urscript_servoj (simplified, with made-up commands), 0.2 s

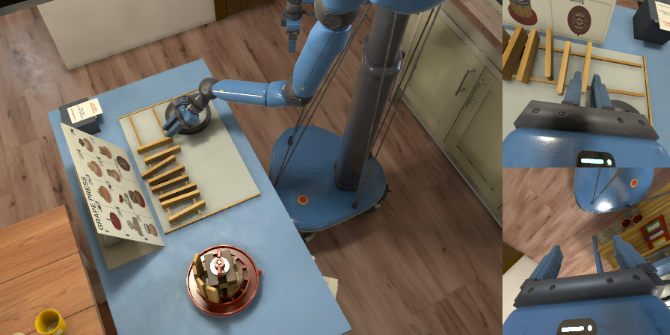R joints 0 -43 132 0 -89 0, 176 -215 909, 0 0 -100, 0 100 0, 94. L joints -14 6 73 -45 -47 -115, 597 205 866, 67 36 -64, 47 -88 0, 21. Torso joints 802. Base. Camera 207 1213 2355, 5 -51 -86, -100 -7 -2
right: servoj([-0.0060, -0.7522, 2.3018, 0.0000, -1.5499, 0.0066])
right: rq_move(0)
left: servoj([-0.2447, 0.1030, 1.2669, -0.7830, -0.8186, -2.0132])
left: rq_move(198)
set_torso([0.802])
set_base([0.000, 0.000, 0.0000])

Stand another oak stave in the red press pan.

left: servoj([-0.2439, 0.1031, 1.2609, -0.7867, -0.8105, -2.0048])
set_base([0.000, 0.000, -0.0002])
